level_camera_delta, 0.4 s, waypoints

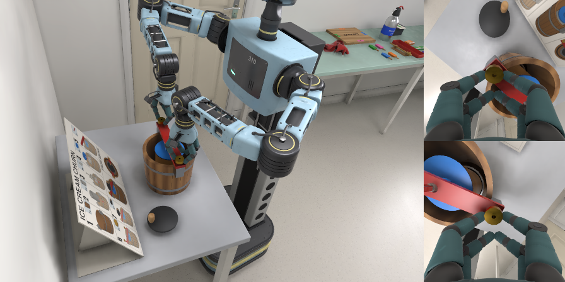R -86 743 948, 0 100 0, -73 0 68, 24, tips 18 -21 131, 19 19 131, -19 7 126, -19 -7 126. L -10 743 756, 0 100 0, -94 0 35, 24, tips 19 20 130, 19 -20 131, -19 -7 126, -19 7 127. Base. Camera 952, 8 66 75, 99 -12 0

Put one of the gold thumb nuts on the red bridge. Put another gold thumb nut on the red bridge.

R501499500500505500485t500510497i500486495m500499500r500501500 L500498498499506500485t500491498i500517494m500502499r500499500 B500500500
